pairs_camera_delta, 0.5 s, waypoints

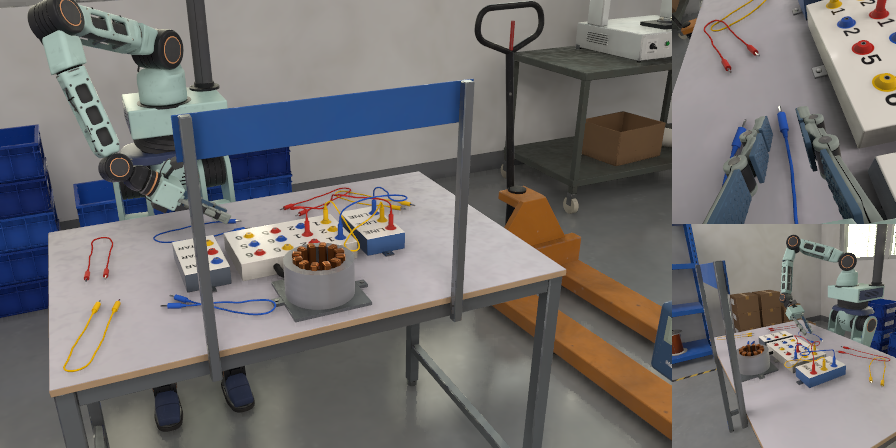R -294 -26 1736, 78 37 51, 38 37 -85, 30. Base. Camera 1546, -3 -91 -41

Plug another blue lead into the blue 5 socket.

position x=+3 y=+6 z=+5 rotation rx=-0.2 ry=+0.3 rz=+0.0 | base forward=+0 left=+0 turn_left=+0.0
